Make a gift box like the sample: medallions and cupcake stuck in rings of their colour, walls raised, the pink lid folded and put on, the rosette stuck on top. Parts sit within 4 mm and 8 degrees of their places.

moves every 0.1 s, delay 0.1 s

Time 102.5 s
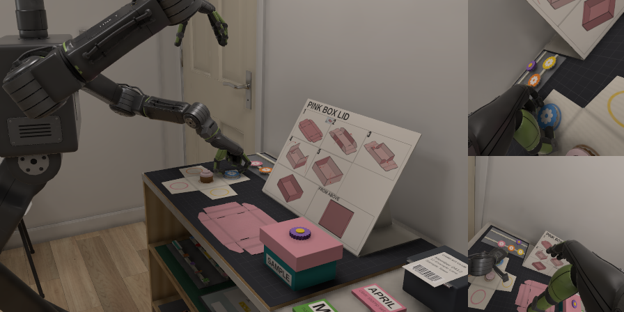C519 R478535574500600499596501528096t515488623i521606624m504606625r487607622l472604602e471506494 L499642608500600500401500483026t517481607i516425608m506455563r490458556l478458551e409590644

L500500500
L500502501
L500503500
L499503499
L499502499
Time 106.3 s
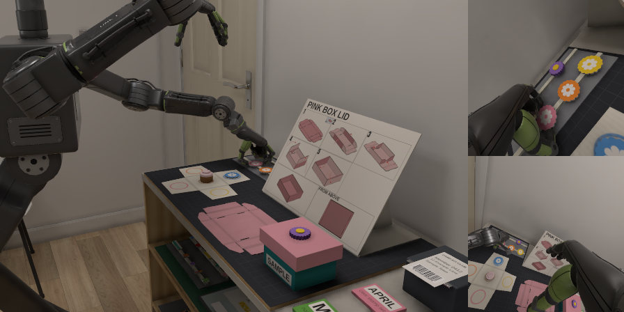C519 R478535574500600499596501528096t515488623i521606624m504606625r487607622l472604602e471506494 L518641628500600500401500483030t516484608i516422608m506456574r490460566l479461560e419584641

Lt500497500i500503499m500500498r500500498l500500499
Lt500500499i501505499m500501500r500500499l501500500
Lt500503500i501505500m500500501l501500500
Li501505500m500500501r500500501l500500501
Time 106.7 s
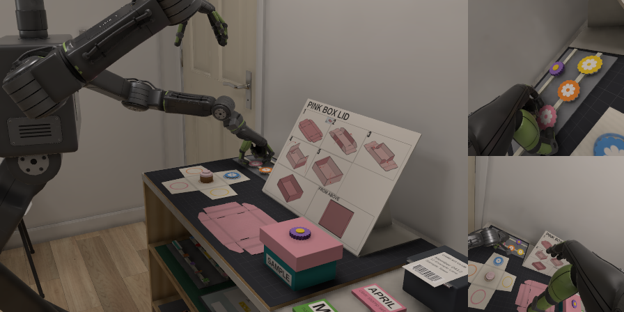C519 R478535574500600499596501528096t515488623i521606624m504606625r487607622l472604602e471506494 L519641629500600500401500483026t516483607i517427608m506457574r490460566l479461559e420584641

Lt500497499i500501499
Lt500494498i500502498m500500497r500499498l500500498
Li500502499r500500497
L499499499t500495499i500504499m500500497
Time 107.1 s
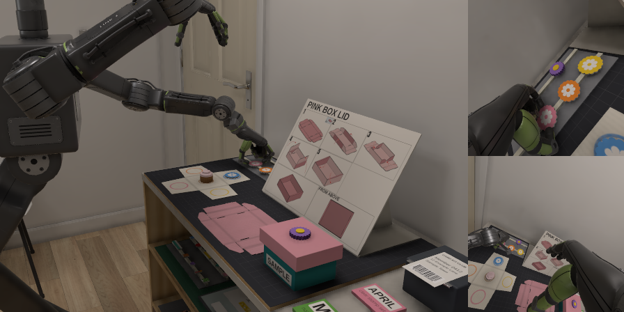C519 R478535574500600499596501528096t515488623i521606624m504606625r487607622l472604602e471506494 L518641628500600500401500483025t516481607i516426607m506456572r490460564l479461558e419584641

Lt500495499i501506499m500500497r500500497l501500497
Lm500500497r500500497
Lm500500497
Lm500500497r500500497l500499498
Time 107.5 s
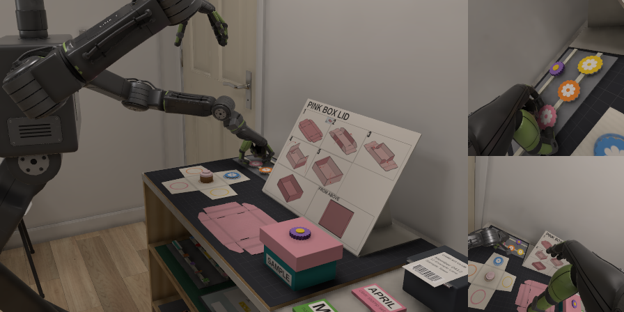C519 R478535574500600499596501528096t515488623i521606624m504606625r487607622l472604602e471506494 L518641629500600500401500483025t516481607i517426607m506456568r490460561l479461555e419584641

hold
L499498499m500500497r500499497l500499498
L498494498
L495488496m500500497r500499498l500499498
L487481491
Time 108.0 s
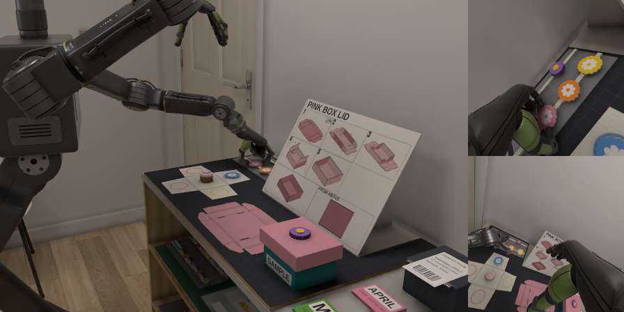C519 R478535574499600499596501528096t515488623i521606624m504606625r487607622l472604602e471506494 L518639628500600500401500483025t516481607i517426608m506456565r490459558l479460553e419584642

L476479484
L464483475m500499499r500499499l500499499
L456487469
L452489466
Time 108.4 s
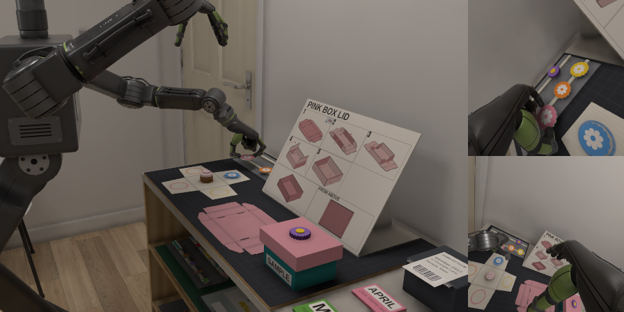C519 R478535574500600499596501528096t515488623i521606624m504606625r487607622l472604602e471506494 L506632620501600500401501483026t516481607i517426608m506456563r490458557l478458551e410584647

L451491465r499499499
L450493465e481501508
L450496466e484501506
L451499466
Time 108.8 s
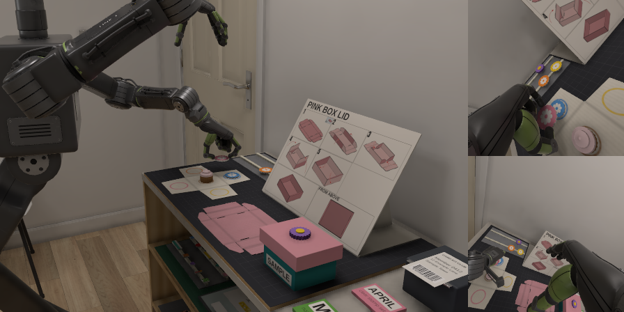C519 R478535574500600499596501528096t515488623i521606624m504606625r487607622l472604602e471506494 L486628606501600501401501483026t516481607i517426608m506455563r490458556l478458551e401585651

L451502466
L454509469
L460516473
L471522480
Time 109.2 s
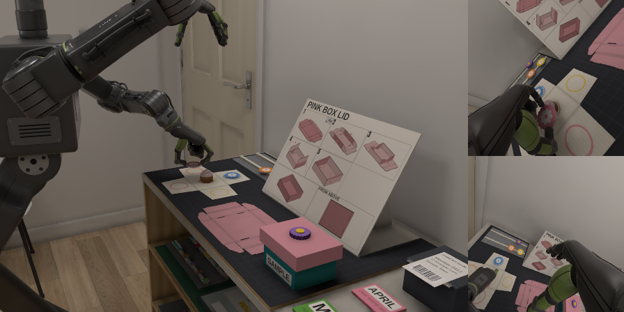C519 R478535574500600499596501528096t515488623i521606624m504606625r487607622l472604602e471506494 L466631592501600500401501483026t516481607i517426608m506455563r490458556l478458551e395591650

L482525488
L491520494
L497513497
hold
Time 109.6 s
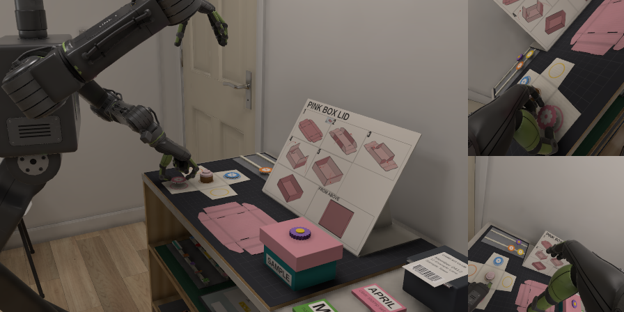C519 R478535574500600499596501528096t515488623i521606624m504606625r487607622l472604602e471506494 L459640588501600500401501483026t516481607i517426608m506455563r490458556l478458551e391595647

hold
hold
L500501500
L501503501e501497502
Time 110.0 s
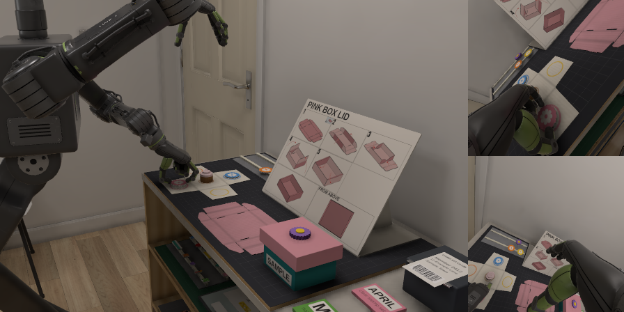C519 R478535574500600499596501528096t515488623i521606624m504606625r487607622l472604602e471506494 L459642588500600500401500483026t516481607i517426608m506455563r490458556l478458551e391595647

L500504501
L500503500
L499502499
L499502498
